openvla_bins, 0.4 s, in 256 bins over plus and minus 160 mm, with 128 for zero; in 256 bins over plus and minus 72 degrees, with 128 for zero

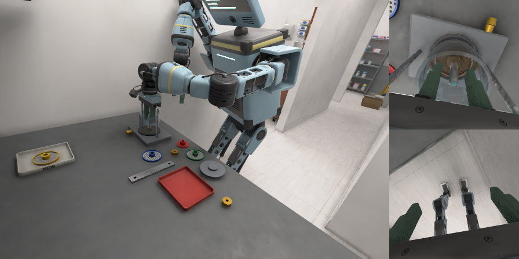R -93 -177 1067, -12 88 46, -42 -46 78, 110. L -203 -49 867, -12 88 45, -66 -41 63, 37. Base. Camera 461, 12 -88 -46

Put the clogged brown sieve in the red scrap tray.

128 128 128 128 128 128 255 124 154 141 128 128 128 85 128 128 128
